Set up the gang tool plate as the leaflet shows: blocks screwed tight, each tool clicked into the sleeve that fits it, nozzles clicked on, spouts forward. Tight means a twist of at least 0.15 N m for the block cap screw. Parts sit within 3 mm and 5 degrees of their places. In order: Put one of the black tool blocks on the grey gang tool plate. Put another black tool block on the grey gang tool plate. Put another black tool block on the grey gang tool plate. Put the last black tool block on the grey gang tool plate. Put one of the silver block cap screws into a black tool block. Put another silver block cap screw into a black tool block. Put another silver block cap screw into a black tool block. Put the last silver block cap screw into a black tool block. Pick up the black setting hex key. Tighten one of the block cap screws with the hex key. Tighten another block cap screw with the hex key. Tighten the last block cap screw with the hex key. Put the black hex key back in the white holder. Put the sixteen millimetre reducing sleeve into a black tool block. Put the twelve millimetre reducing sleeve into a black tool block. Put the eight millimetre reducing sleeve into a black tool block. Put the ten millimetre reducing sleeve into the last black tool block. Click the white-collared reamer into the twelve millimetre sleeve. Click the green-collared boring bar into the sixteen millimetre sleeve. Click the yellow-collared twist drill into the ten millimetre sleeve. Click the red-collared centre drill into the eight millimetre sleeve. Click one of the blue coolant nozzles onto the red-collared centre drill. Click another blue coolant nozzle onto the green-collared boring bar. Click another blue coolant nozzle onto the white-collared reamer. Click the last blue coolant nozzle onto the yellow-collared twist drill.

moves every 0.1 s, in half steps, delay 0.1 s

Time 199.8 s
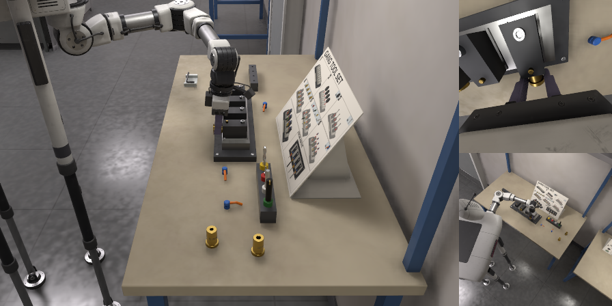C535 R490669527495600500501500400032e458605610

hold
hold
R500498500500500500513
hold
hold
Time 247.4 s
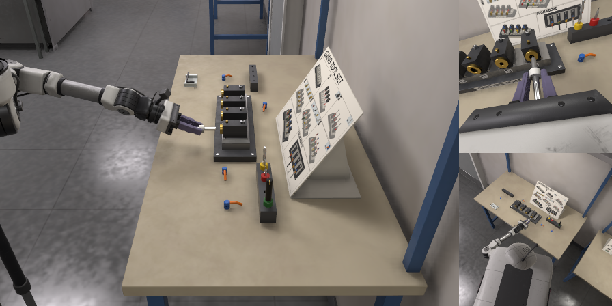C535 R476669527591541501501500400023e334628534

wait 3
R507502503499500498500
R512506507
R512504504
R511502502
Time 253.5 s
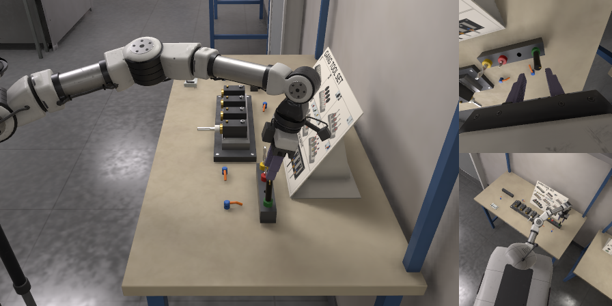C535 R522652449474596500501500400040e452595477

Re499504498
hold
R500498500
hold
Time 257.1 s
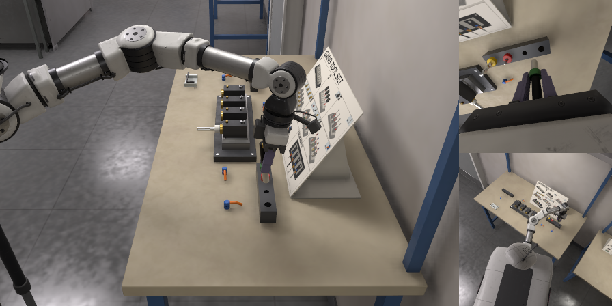C535 R517649459491600499501499400023e440586497

R445480599499500465500
R444490602501500464500e377498616
R444494602501500464500e371516606
R447498603499500465500
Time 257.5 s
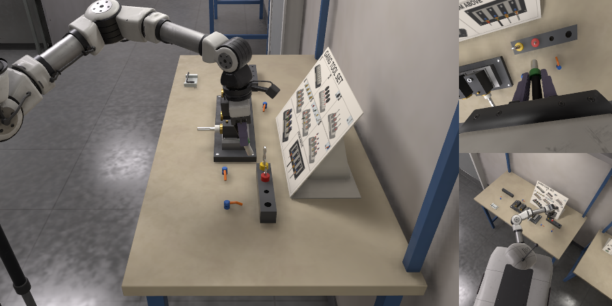C535 R505646482519598499501499400023e413583523

R447502603501500464500
R447506603501498464500
R447508603501500464500
R450510603501500464500
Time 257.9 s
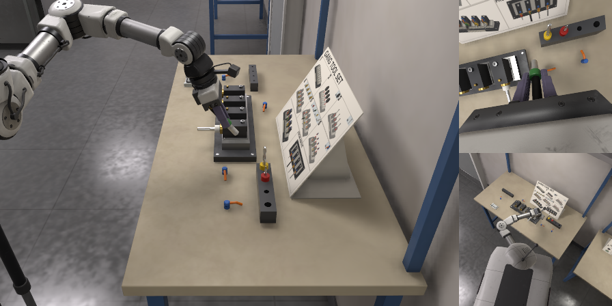C535 R493647505545589500501500400023e383588537

R450512603501500464500
R451514602501500464500
R452518604500500462500
R454520603500500462500
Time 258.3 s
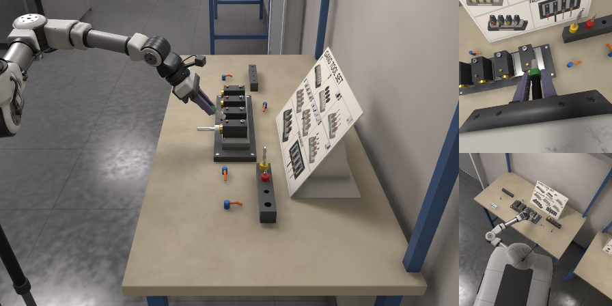C535 R483650528568573500501499400023e353603540

R455524604501500464500
R459528604501498464500
R464532604501498464500
R473540600501500464500
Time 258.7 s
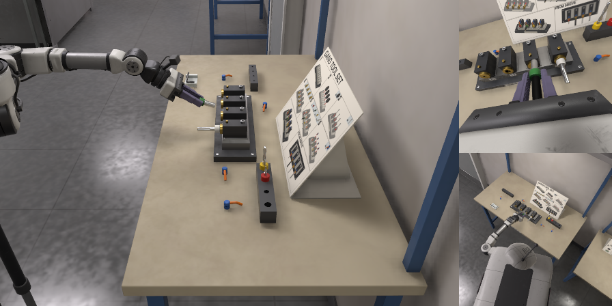C535 R474656551586552501501499400023e335624535

R485544592502500466500
R502546570502500470500
R515544545502500477500
R519532523502500485500
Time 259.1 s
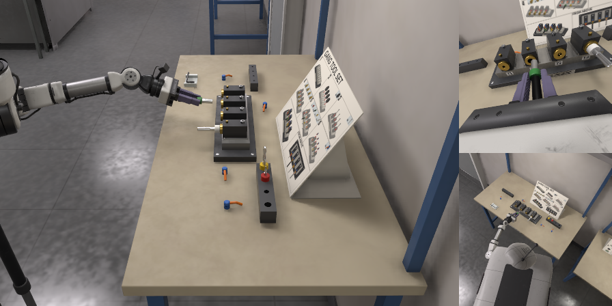C535 R473667567595531501501499400023e337651527

R515520509502500492500
R508510502
hold
hold
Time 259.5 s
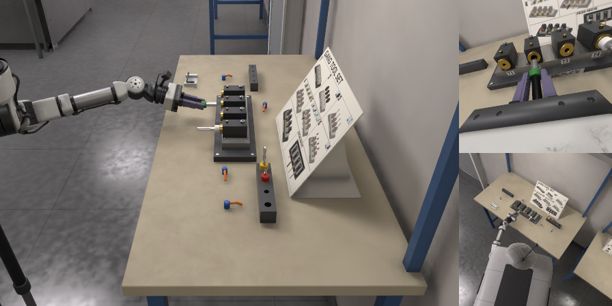C535 R476670568596528501501500400023e339656525

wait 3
R500498500499500498500
R499498498
hold
hold
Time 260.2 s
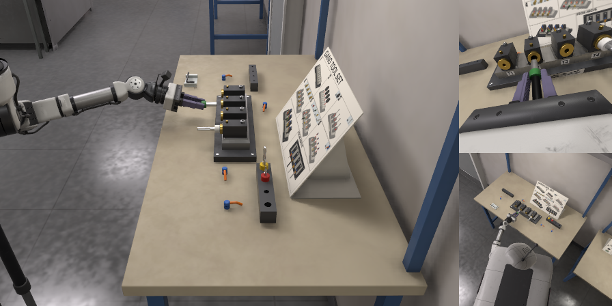C535 R476669568596527501501500400023e339656525

hold
R506498498
R513498499
R513498499501500502500
R512498500
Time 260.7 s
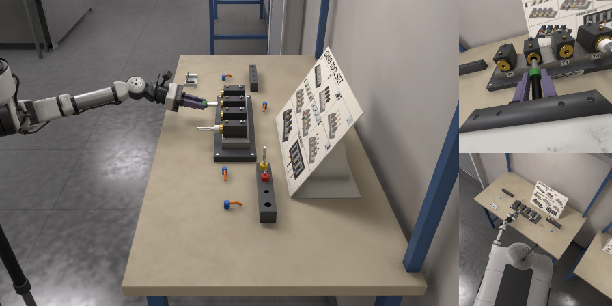C535 R477669567596527501501499400023e341655526

R509498499
R509498499
R508500502
R507500500
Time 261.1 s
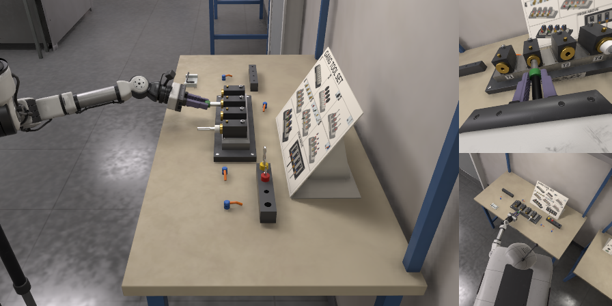C535 R479669567596528501501500400023e342655527

R504500500
hold
hold
R506500498
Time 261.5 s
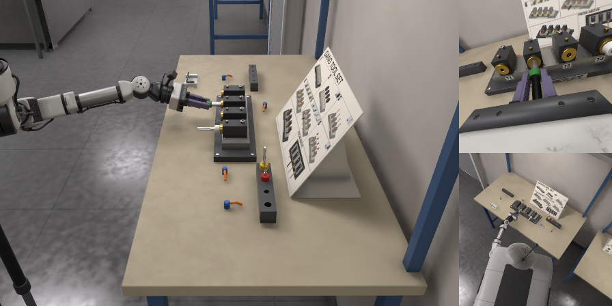C535 R480669568596528501501500400023e343655527

R512500500
R519500500
R523500499
R523498499
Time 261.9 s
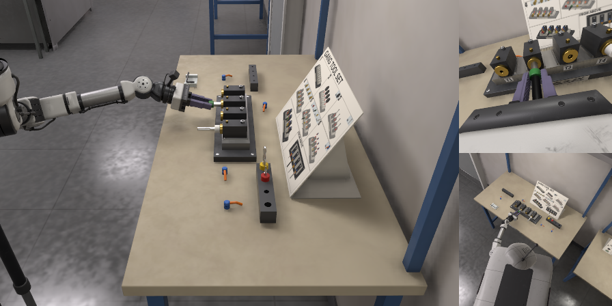C535 R483669568596528501501500400023e346654528

R522500500500500500500
R517500501
R514500500
R510500501
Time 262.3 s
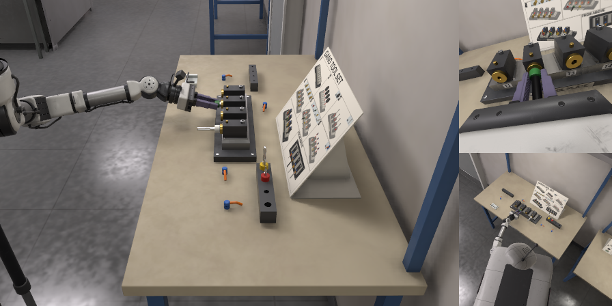C535 R488669568596528501501500400023e349654529

R507498500
R509500499
hold
hold
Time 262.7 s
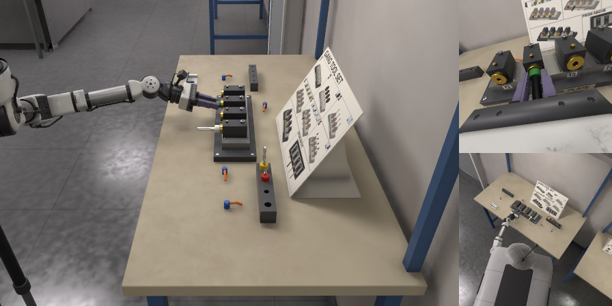C535 R488669568596528501502500400023e350653530

R506500501500500500517
R503500501
hold
hold
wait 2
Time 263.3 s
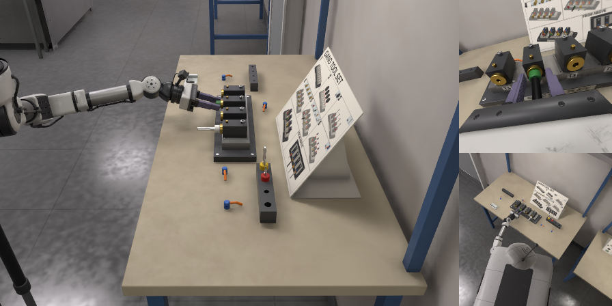C535 R489669568596528501501500400040e350653530

hold
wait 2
R493486500
R486470497
R482452490501500509500
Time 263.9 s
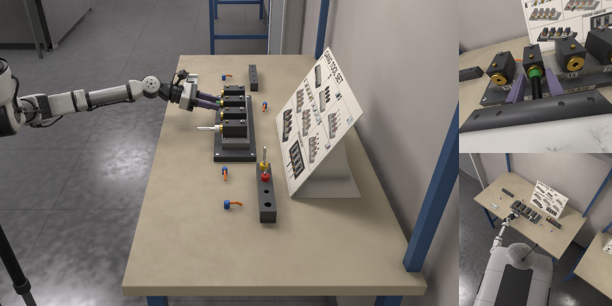C535 R488667568596528502502500400040e348651530

R483442477500500519500e475406532
R500440452499500532500e495386537
R521450425498500542500e525368539
R536458411498500546500e556354536
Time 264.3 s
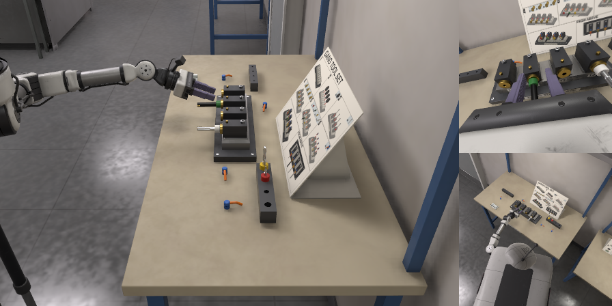C535 R487655560590544501501500400040e348627538

R543468407500500548500
R546474404500500548500
R548478403498498546500
R549484402498498546500
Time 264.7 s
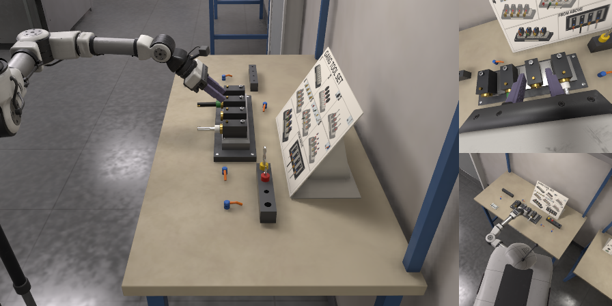C535 R496648539569573501501500400040e369600541

R549488402498500549500
R551490401498500549500
R551492401500500548500
R551496401500500548500
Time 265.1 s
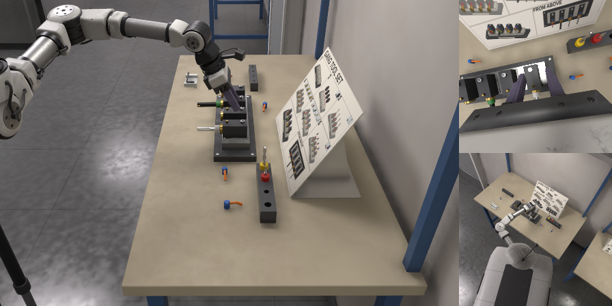C535 R507645517538592501502500400040e400588532

R552502403498500546500
R551510408500500545500
R545518414501500542500
R536528430499500536500
